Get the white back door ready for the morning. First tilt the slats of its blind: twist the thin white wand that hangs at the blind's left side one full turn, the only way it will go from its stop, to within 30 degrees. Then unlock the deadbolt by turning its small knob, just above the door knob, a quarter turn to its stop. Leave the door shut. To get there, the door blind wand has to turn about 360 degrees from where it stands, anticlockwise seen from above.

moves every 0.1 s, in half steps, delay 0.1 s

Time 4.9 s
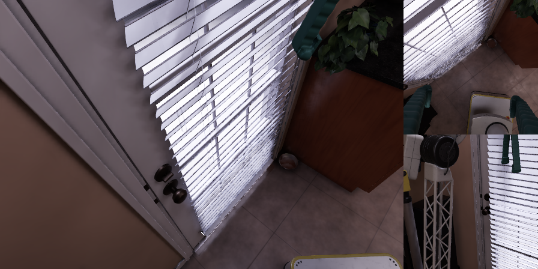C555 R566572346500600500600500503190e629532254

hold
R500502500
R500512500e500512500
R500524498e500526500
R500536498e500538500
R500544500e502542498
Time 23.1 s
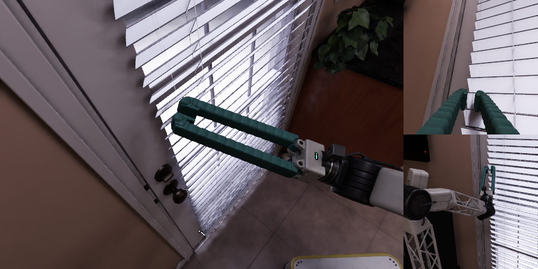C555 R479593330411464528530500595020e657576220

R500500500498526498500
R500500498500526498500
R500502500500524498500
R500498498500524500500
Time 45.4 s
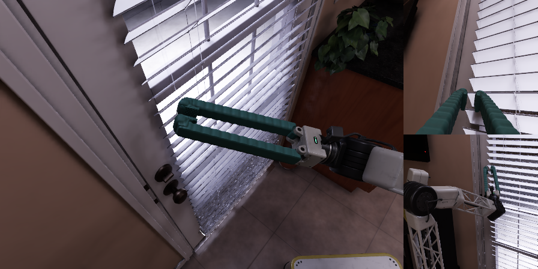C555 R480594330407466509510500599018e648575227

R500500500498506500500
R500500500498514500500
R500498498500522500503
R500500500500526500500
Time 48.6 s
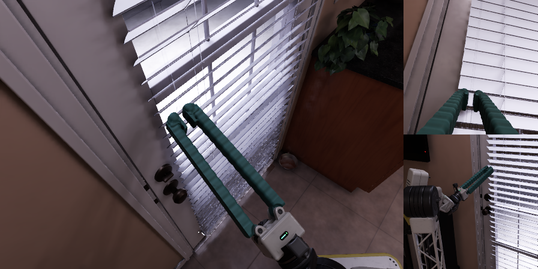C555 R479594330438465571575499566012e658575231

R502498500498480500500
R502498500498478502500
R504498500496482502500
R502498502496492502510
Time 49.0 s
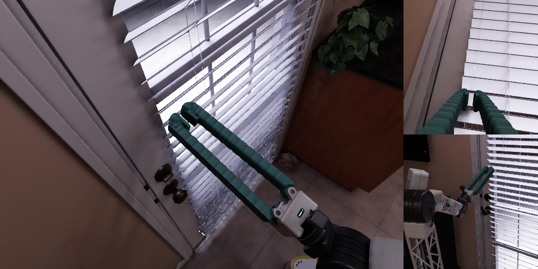C555 R479594330426465557562498579011e665576225

hold
R500498500
R500498498498502500500
hold
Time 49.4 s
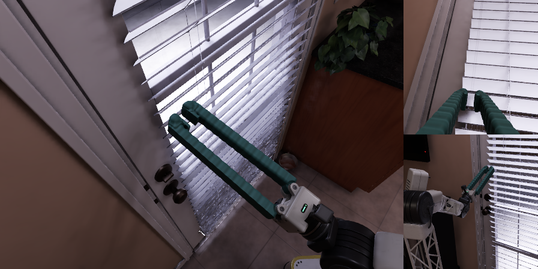C555 R479593330426465557561500579022e666576225

hold
hold
hold
hold
R508504493502500498504
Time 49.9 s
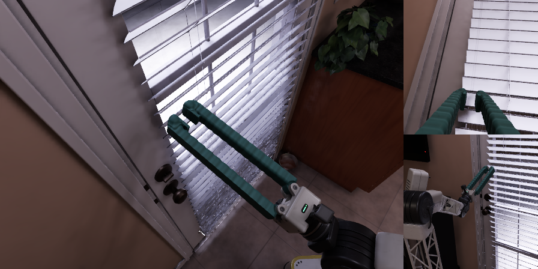C555 R479593330426466558561500579022e666576225

R517508483504502494500
R519514479513504485500
R513522479522504475500
R509530479524502469500
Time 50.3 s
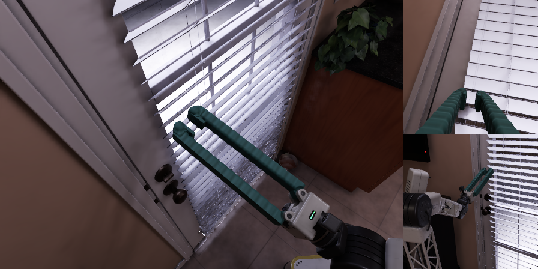C555 R483597326424468556562486577024e672577222

R507536478524502469500
R503540480526502470500
R497548480526500470500
R495550480524500469500
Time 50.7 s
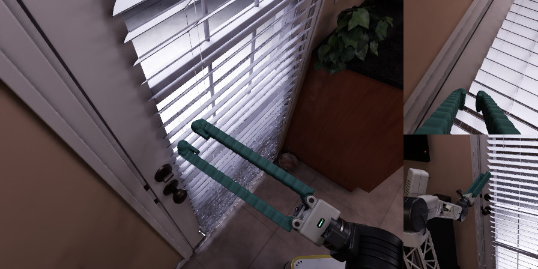C555 R483605321418475552557458571026e677579219

R493554482524500469500
R491556483526500472500
R489558485526500472500
R485560487526500472500
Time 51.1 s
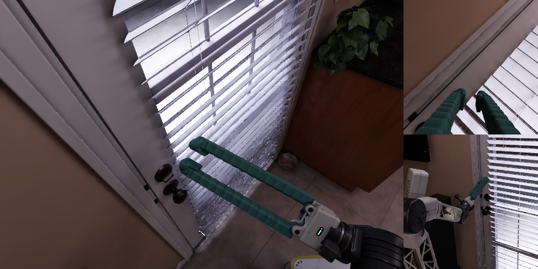C555 R482617318414483548547435560026e677579218

R485558487528502472500
R485558489528502472500
R483558491526504472500
R480558495526504472500
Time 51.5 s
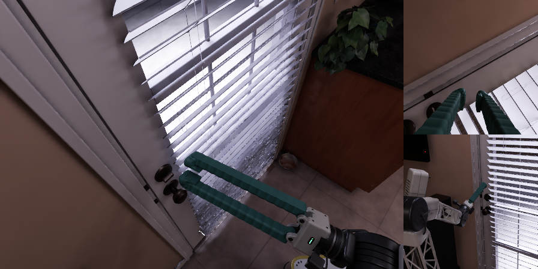C555 R478630316413491548533416543026e674578221

R478558495526504472500
R478554497528506472500
R478550499528506472500
R476548502526506472500
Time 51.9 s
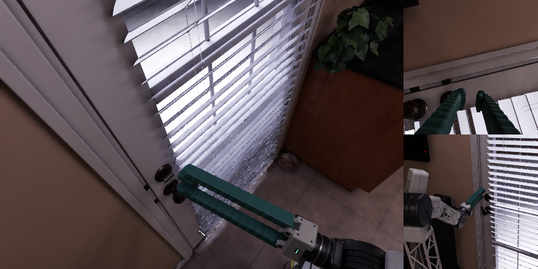C555 R474642315414499550515404524026e669577225

R476544504526508474500
R473542508526510476500
R469540512521512477500
R463538516513510485500
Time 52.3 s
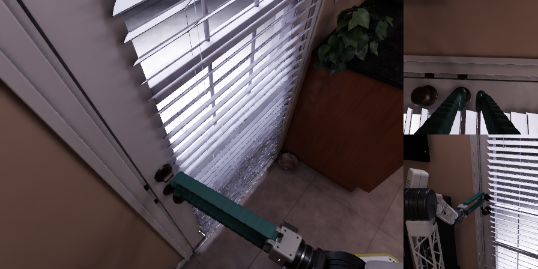C555 R468651317418504557498400505026e659575230

R459534519504510494500
R459526521500508500500
R465516518500506500500
R473506516
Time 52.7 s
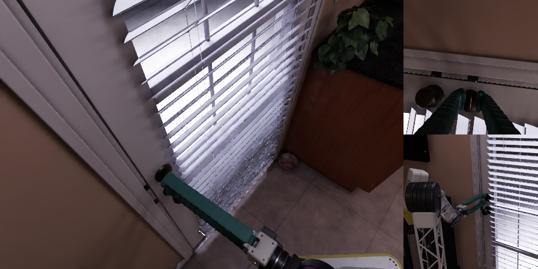C555 R459657321422506562496400504026e644575234

R481502511500502500500
R490502507
hold
hold
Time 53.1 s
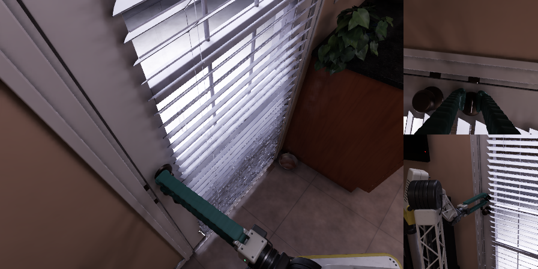C555 R456657322422506563496400504026e640575235

R502500500500500500474
hold
hold
hold
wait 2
